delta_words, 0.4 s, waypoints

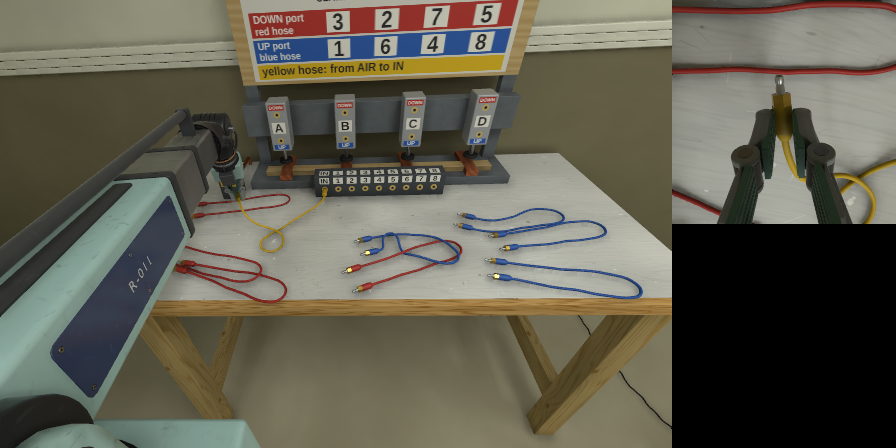R -297 474 744, -6 95 31, 98 -1 20, 13. Base. Camera 563, -3 62 78, 100 5 0

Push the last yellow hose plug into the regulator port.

R left 65 down 41 away 51 cw 13 tipleft 1 close 13 B500500500
